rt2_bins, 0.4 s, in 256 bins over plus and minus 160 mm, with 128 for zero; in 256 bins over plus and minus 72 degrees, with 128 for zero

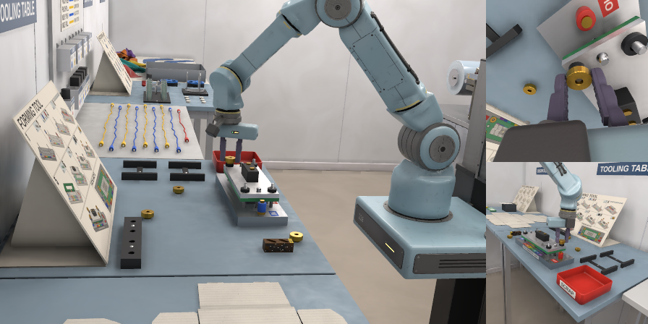R 529 -145 87, 0 0 -100, -95 31 0, 26. Base. Camera 748 1255 480, -18 -94 -27, -98 17 7

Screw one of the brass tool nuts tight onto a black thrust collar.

0 125 124 128 128 128 78 255 128 128 128
